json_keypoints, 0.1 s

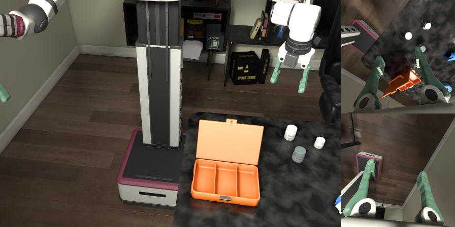R 532 -382 231, 0 0 -100, 0 -100 0, 100. L 322 472 217, -9 4 -99, 49 87 -1, 71. Camera 1148 225 724, -77 -11 -63, -14 99 0
{"right": {"points": [531.7, -382.2, 350.9, 531.6, -322.3, 230.9, 531.7, -442.3, 231.0]}, "left": {"points": [333.1, 466.7, 336.4, 344.5, 511.6, 216.6, 299.8, 431.9, 217.4]}}

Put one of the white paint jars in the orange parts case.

{"right": {"points": [531.8, -382.6, 350.8, 531.7, -322.7, 230.7, 531.8, -442.7, 230.8]}, "left": {"points": [333.6, 496.2, 309.3, 346.5, 535.7, 190.7, 293.8, 482.5, 190.8]}}
